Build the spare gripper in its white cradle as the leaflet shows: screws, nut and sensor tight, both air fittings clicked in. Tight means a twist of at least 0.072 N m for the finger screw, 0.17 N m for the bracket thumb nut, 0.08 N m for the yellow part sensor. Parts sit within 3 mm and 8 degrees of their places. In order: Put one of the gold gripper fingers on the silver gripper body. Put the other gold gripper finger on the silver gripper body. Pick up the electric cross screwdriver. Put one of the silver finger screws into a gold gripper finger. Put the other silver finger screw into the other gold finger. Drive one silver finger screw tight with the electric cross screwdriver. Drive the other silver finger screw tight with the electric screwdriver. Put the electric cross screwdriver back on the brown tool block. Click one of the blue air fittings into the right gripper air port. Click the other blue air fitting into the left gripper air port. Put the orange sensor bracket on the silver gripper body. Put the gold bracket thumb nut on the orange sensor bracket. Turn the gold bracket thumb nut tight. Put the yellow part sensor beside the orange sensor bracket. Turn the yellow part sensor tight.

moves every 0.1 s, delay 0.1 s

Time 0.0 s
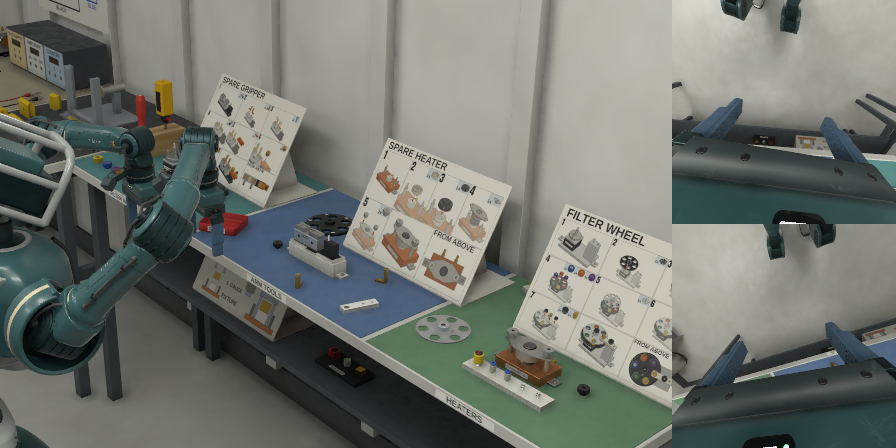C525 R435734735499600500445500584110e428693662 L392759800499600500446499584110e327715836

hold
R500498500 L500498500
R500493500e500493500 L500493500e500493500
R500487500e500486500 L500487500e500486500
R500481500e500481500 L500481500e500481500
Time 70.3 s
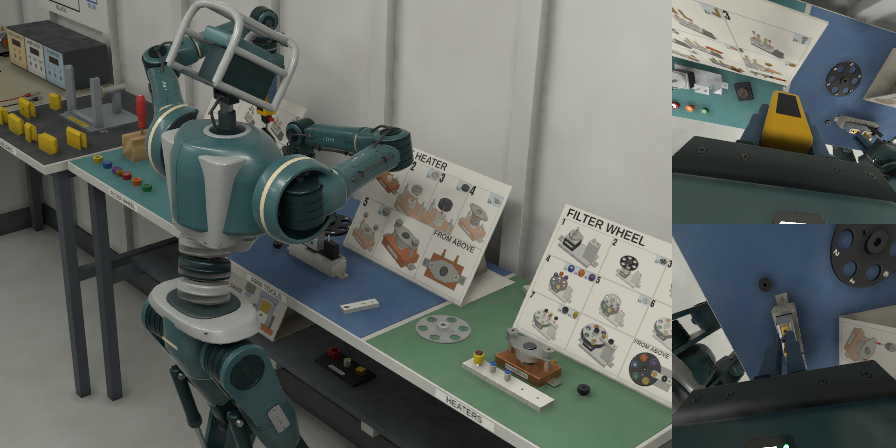C525 R480771853498600498576503565008e534706801 L454722934500600500565500424042e391688899

R501503500
R501504500500500501500
R501504501
hold
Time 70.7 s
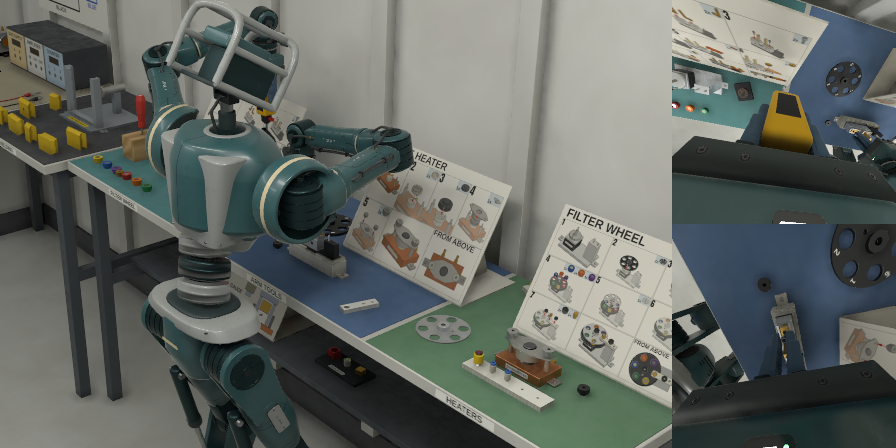C525 R481772853497600498576503565008e534707800 L454722934500600500565500424042e391688899

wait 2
R500500499
R500501499
R500503500
R499504500
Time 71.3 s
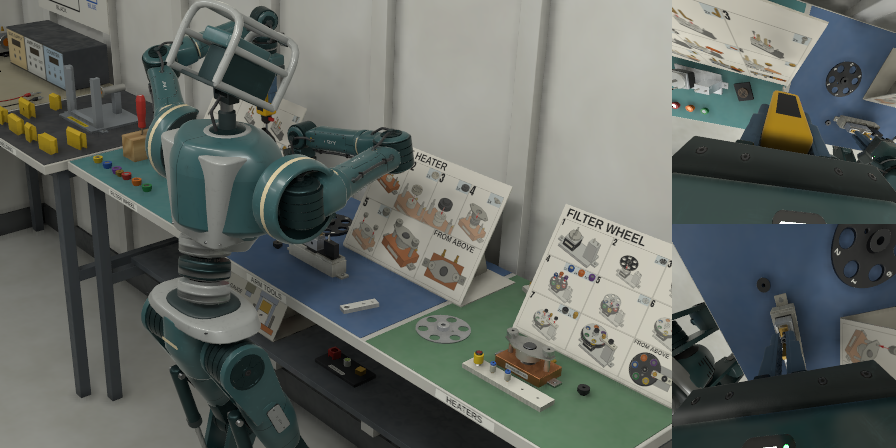C525 R481773853497600498576503565008e534707800 L454722934500600500565500424042e391688899

R499503499
R500503499
hold
hold
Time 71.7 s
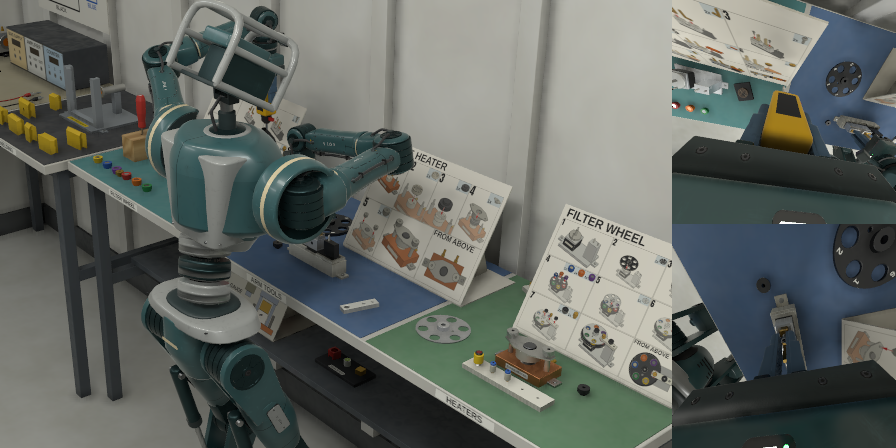C525 R481774853497600498576503565008e534708801 L454722934500600500565500424042e391688899

hold
R500501500
hold
R500503500
R500504500
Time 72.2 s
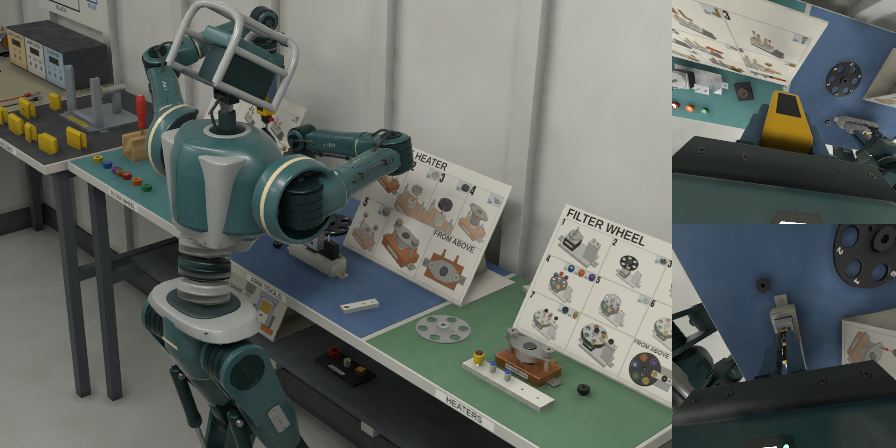C525 R481775853497600498576503565008e534708801 L454722934500600500565500424042e391688899

R500504500
hold
hold
hold
hold
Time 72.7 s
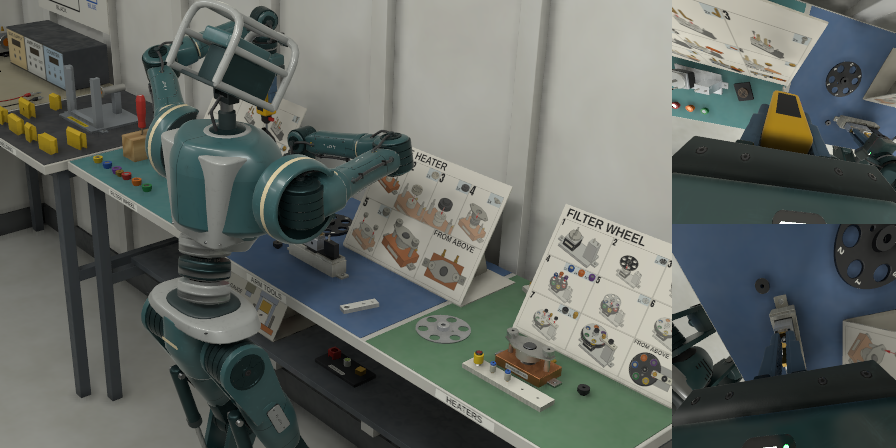C525 R481776853497600498576503565008e534709801 L454722934500600500565500424042e391688899

hold
R500500499500500500510
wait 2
R500500500
hold
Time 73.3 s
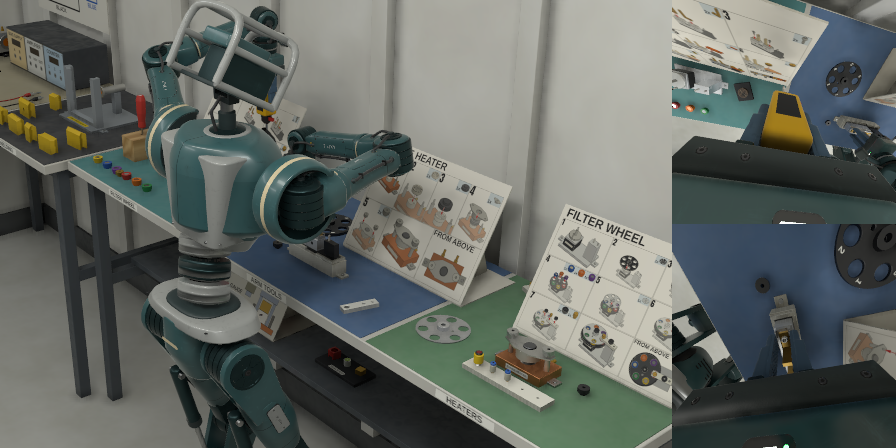C525 R481776853497600498576503565018e534709801 L454722934500600500565500424042e391688899

R500498500
R500495500
R500491500
R500487500
R500482500
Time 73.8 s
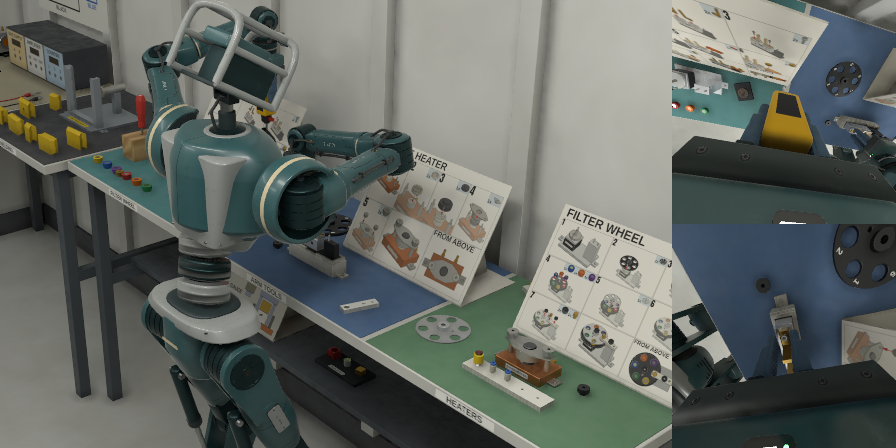C525 R481772853497600498576503565018e534707800 L454722934500600500565500424042e391688899

R500479500
R501480500
R501485500
R500492500
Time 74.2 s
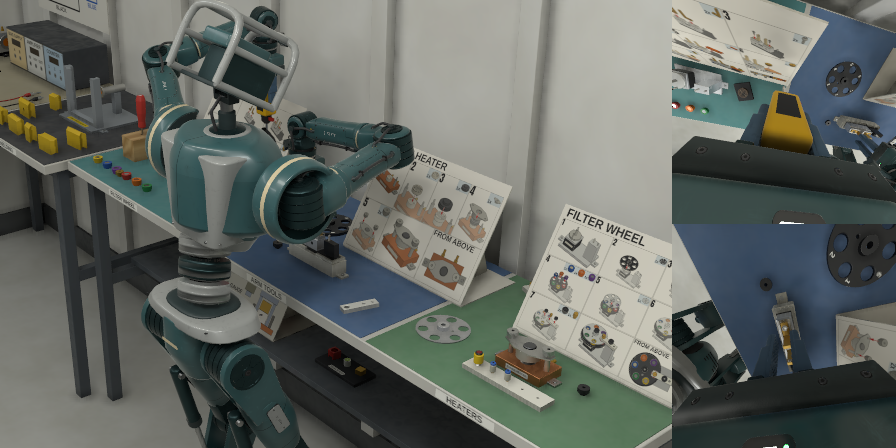C525 R481764853497600499576503565018e534703800 L454722934500600500565500424042e391688899

hold
hold
R500500500
R502500499 L501499498
R509500495 L504499489
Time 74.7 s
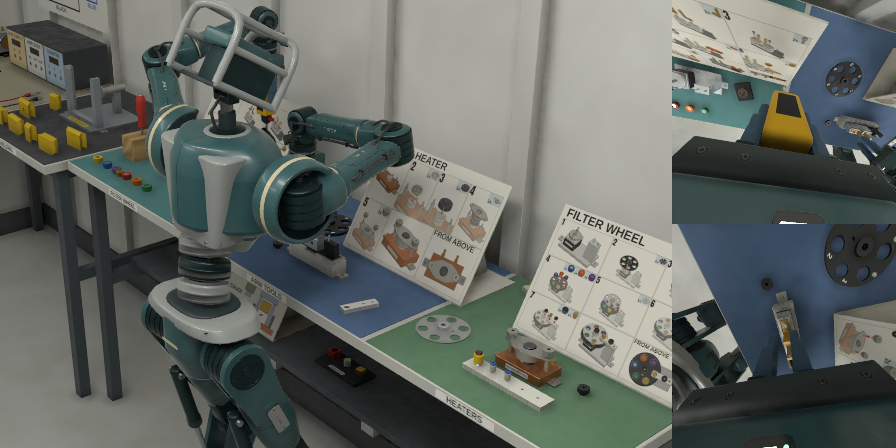C525 R481763853497600498576503565018e534703800 L454722934500600500565500424042e391688899

R518500490 L508500477
R530500483500500499500 L514500463
R539500478 L518500454
R544499477 L519501450
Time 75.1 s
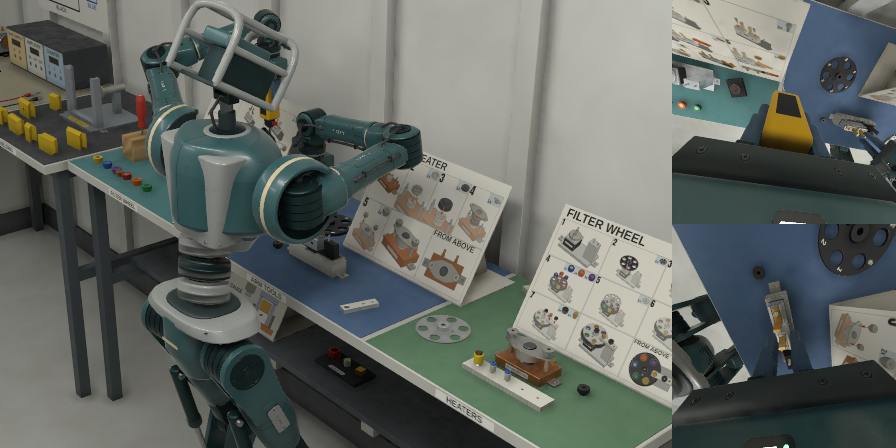C525 R493764847498600499576503565018e543702791 L460723919500600501565500424042e390687899

R544500477500500499500 L519501449e507491498
R544500476 L519501449e511488498
R544499476500500499500 L519501449e515487498
R543499477501500499500 L520501449e518485498
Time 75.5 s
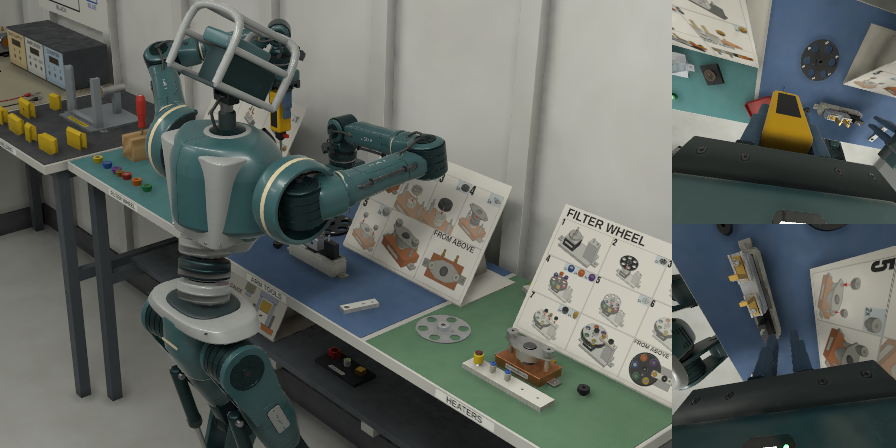C525 R513763836499600499576501565018e554702774 L469724897500600501565501424042e395683898

R541500478 L520501449e522484497
R534500482500500499500 L520501449e525482495
R523500487 L519502450e528482493
R512500494 L519501449e531481491
